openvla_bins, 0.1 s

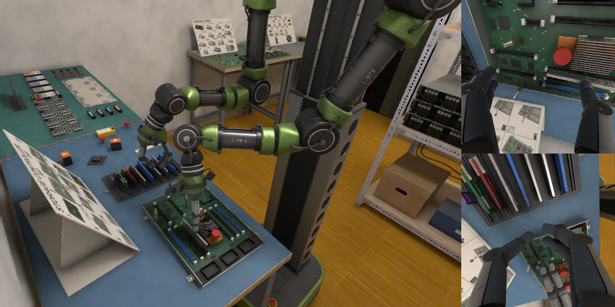R -248 34 947, -2 80 60, 91 -23 35, 12, tips 0 -15 145, 12 15 147, -12 13 146. L -146 167 852, -33 73 60, 58 66 -48, 126, tips 0 77 145, 12 -74 146, -12 -74 146. Base. Camera 702, 7 -82 -57

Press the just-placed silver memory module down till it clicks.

128 128 128 128 128 128 23 128 128 128 128 128 128 128 128 128 128 129 129 128 128 128 255 128 128 128 128 128 128 128 128 128 128 128 128
